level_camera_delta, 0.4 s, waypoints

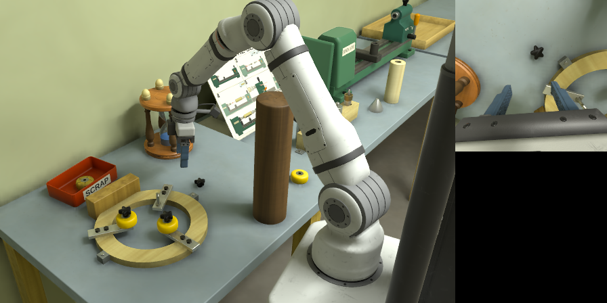R -134 737 1189, -9 100 -2, 22 0 -97, 69. Base. Camera 837, 0 52 85, 100 0 0

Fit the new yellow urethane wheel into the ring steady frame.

R660503510502479496500 B500500500
